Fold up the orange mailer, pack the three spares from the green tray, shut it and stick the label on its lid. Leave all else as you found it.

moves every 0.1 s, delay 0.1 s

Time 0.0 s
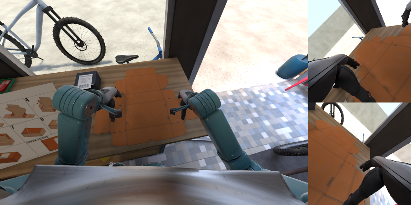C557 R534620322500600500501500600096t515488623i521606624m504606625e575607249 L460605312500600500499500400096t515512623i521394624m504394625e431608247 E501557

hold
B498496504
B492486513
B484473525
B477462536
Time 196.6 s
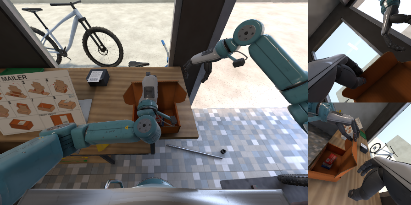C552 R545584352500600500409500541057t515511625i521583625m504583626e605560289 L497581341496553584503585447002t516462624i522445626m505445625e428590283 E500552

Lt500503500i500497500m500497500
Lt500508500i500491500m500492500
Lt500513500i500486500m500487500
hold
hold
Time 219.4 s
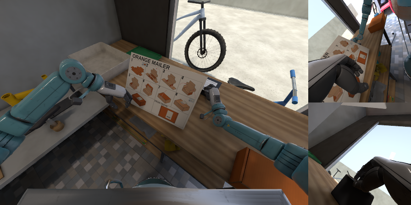C552 R580628377497548588498412548001t515538624i521554626m504554626e604589267 L463603327500600500403500476031t515476625i521430625m504430625e394576274 E500552

hold
hold
R499496499
R498490498
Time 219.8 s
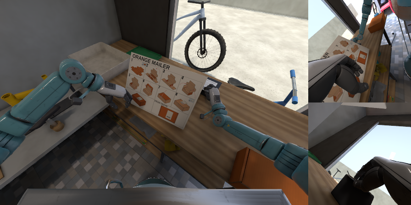C552 R580628377497548587499412548001t515538624i521554626m505554625e604589266 L463603327500600500403500476031t515476625i521430625m504430625e394576274 E500552

R497482496i499497499m500498499e513492494
R497477493
R497472491
R498470490
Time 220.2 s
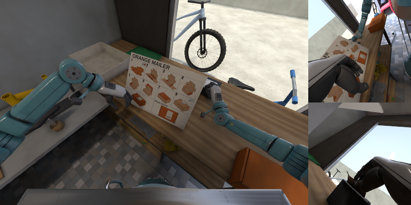C552 R579620375497549587499413549000t515539624i521552625m505552624e610585263 L463603327500600500403500476031t515476625i521430625m504430625e394576274 E500552

R500466489
R503464485
R512467476
R522473468
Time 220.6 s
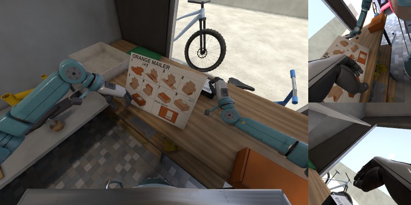C552 R580605369497549587499413549000t515539624i521551625m505552624e620578256 L463603327500600500403500476031t515476625i521430625m504430625e394576274 E500552

R528479463
R528483464
R518490477
hold
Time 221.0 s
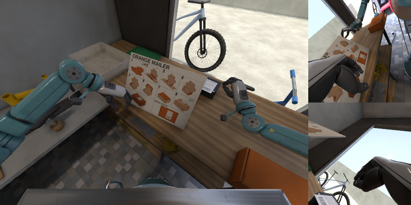C552 R591597354497549587498413549000t515539624i521551625m505552624e630565246 L463603327500600500403500476031t515476625i521430625m504430625e394576274 E500552

R501500500
hold
hold
R492521504t500501500i500501500m500501501e492515507
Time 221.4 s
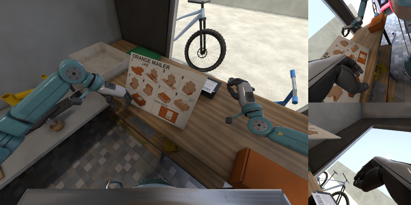C552 R592597354497549587499413549000t515539624i521551625m505552624e630565245 L463603327500600500403500476031t515476625i521430625m504430625e394576274 E500552

R484542508t500494500i501508500m499508501e482531512
R481551511500499500500t500488501i500512501m500512501
R481549512t500486501i500516501m500512500
R479546517m500511500
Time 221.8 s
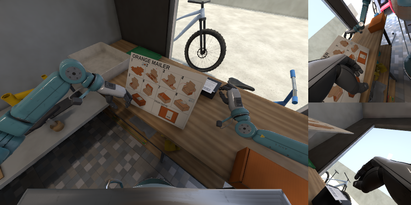C552 R586613357496548587498412548013t515532624i521560625m504560625e621579251 L463603327500600500403500476031t515476625i521430625m504430625e394576274 E500552

R480541522t500495500i500506500
R487525518
R496511509
hold
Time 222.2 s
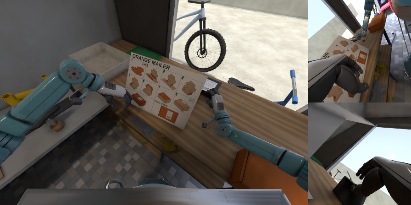C552 R579627364496548588498412548029t515525625i521569626m504569625e611588257 L463604327500600500403500476031t515476625i521430625m504430625e394576273 E500552

hold
hold
R501500509
R502500519
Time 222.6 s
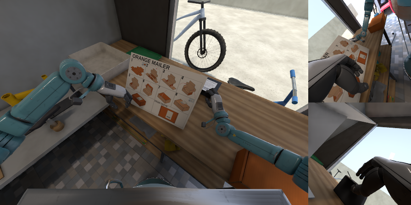C552 R579628365496549587498413549029t515525625i521569626m504569625e610588258 L463604327500600500403500476031t515476625i521430625m504430625e394577274 E500552

R502500523
R503501522
R502501519
R502500516
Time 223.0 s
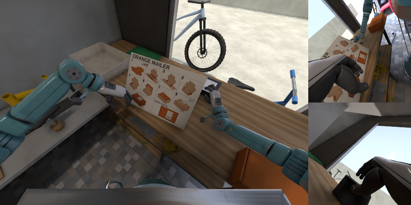C552 R580628374496548587498412548029t515525625i521569626m504569625e605589265 L463604327500600500403500476031t515476625i521430625m504430625e394577274 E500552

R501500510
hold
hold
Rt500504500i500496500m500497500
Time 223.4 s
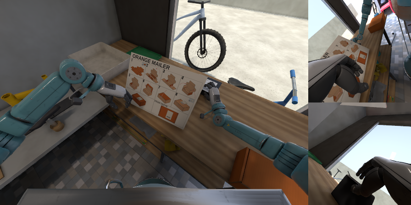C552 R580628378496549587498413548029t515525625i521569626m504569625e604589267 L463604327500600500403500476031t515476625i521430625m504430625e394577274 E500552

Rt500506500i500494500m500495500
Rt500506500i500494500m500495500
Rt500505500i500493500m500495500
Rt500504500i500494500m500495500
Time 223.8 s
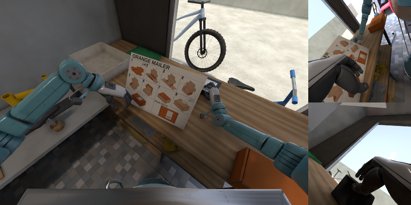C552 R580628378496549587498413549017t515531625i521562626m504564625e604589267 L463604327500600500403500476031t515476625i521430625m504430625e394577274 E500552

Rt500505500i500493500m500495500
Rt500505500i500493500m500495500
Rt500505500i500493500m500495500
Rt500505500i500494499m500495500
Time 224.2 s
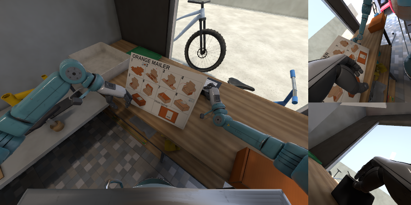C552 R580628378496549587498413549005t515536625i521554626m504557625e604589267 L463604327500600500403500476031t515476625i521430625m504430625e394577274 E500552

Rt500505500i500497499m500495500
Rt500502500m500495500
Rt500505498i500493498m500499499
Rt501511496i499489496m500498498
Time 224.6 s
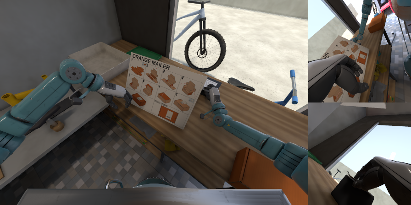C552 R580628378496548587498412548001t515537625i521554626m504553626e604589267 L463604327500600500403500476031t515476625i521430625m504430625e394577274 E500552

Rt501517493i499486494m500497497
hold
Rt501514495i498487495
hold
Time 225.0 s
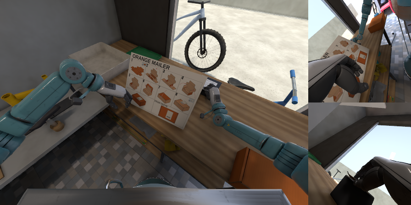C552 R580627378496548588498412548000t516541624i522553626m504552624e604589267 L463604327500600500403500476031t515476625i521430625m504430625e394577274 E500552

hold
R500500500
R501499500
R501497500
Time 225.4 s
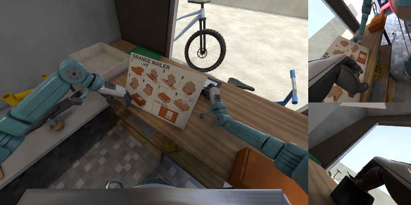C552 R580627378496548588498412548000t515540624i519552626m504552624e604588267 L463604327500600500403500476031t515476625i521430625m504430625e394577274 E500552

R501495500i500485494m500499500
R501494500
R501493500
R501492500
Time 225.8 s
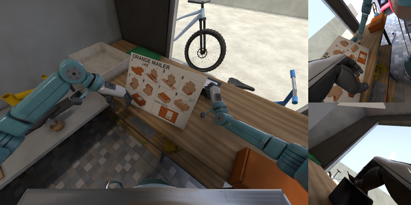C552 R580625378496548587498413548000t515540624i518552626m504551624e606588266 L463604327500600500403500476031t515476625i521430625m504430625e394577274 E500552

R501491500
R501491500
R500491500i502488495m501497499
R500494500
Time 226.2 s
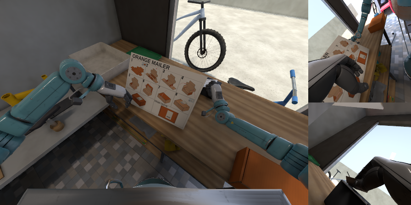C552 R581621378496549587498413549000t514541624i519550625m504553624e607587265 L463603327500600500403500476031t515476625i521430625m504430625e394577274 E500552

hold
R500500500
Ri498490496m500495497
hold
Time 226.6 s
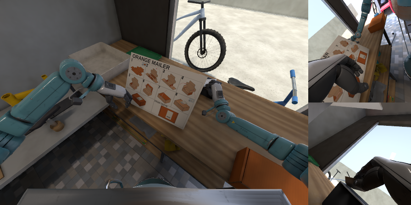C552 R581620378496549587498413549000t515540624i521550625m505553625e608586265 L463604327500600500403500476031t515476625i521430625m504430625e394577274 E500552

hold
R499490499t501512496m500496498
R499480498t501510496i500491496m500497498
R499474495t501508497i500492497m500498499
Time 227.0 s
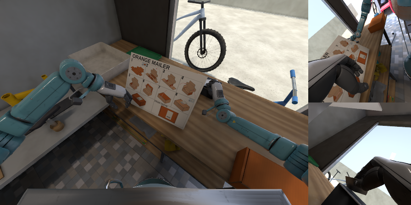C552 R580616378496549587498413549000t515540624i520550625m505552624e610585264 L463604327500600500403500476031t515476625i521430625m504430625e394577274 E500552

R499472491t501507498i500494498e517488491
R500471484t501506498
R503471478
R512476471i500495498
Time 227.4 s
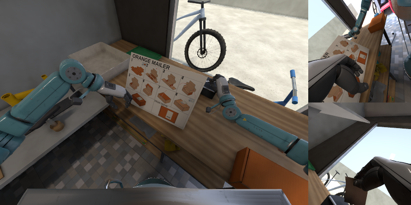C552 R581604371497549587498413549000t515539624i521550625m505552624e618579258 L463603327500600500403500476031t515476625i521430625m504430625e394577274 E500552

R521481465t500506498i500496498
R526486462
R525489464i500498499
R515494478t501507498i500499500m500499499
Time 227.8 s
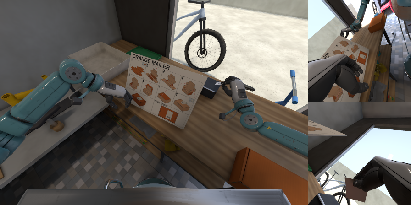C552 R590598356496549587498413549000t515538624i521548625m505552624e629567247 L463603327500600500403500476031t515476625i521430625m504430625e394577274 E500552

R506497493
R501500500
Rt501506498
hold
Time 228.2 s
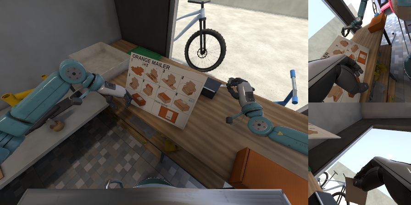C552 R592597354496549587498413549000t515539624i522550626m505553624e630565245 L463603327500600500403500476031t515476625i521430625m504430625e394577274 E500552

hold
B499499499
B497496493
B494489482
